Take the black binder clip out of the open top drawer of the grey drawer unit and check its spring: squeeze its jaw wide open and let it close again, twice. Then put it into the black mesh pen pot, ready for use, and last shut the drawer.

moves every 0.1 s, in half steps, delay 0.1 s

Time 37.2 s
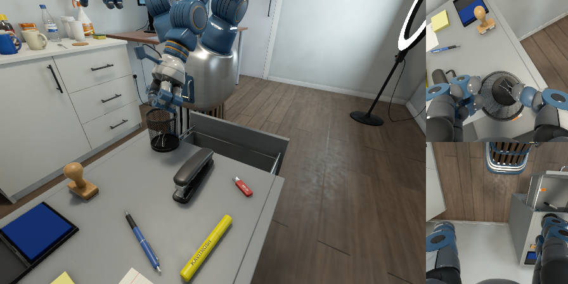C536 R408502428500600500588500452115t500428616i515570617m485570617e407426503 L463552359465581454439518577037t500531608i515471609m485471609e504443421

L578480541499490506500t500495500i500505500m500505500
L595510549501488506500m500505500e552484521
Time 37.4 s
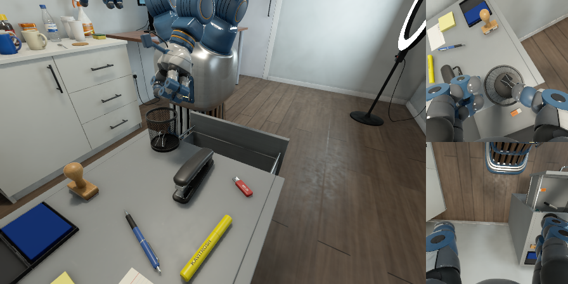C536 R408502428500600500588500452115t500428616i515570617m485570617e407426503 L468547362465581452437518576037t500531608i515471609m485471609e509439425

L602524552501488508500t500495500i500505500m500505500e552494513
L602526552499488508500t500495500i500505500m500505500e555498509
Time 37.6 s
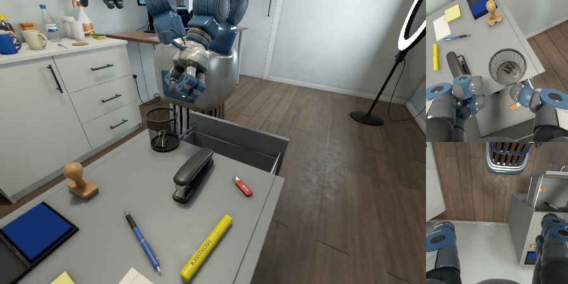C536 R408502428500600500588500452115t500428616i515570617m485570617e407427502 L478548367466580451433516573031t500527608i515474609m485474610e515437428

L604524554499488508500t500499500i500501500m500501500e557502506
L602524554499488508500t500497499i500502499m500503499
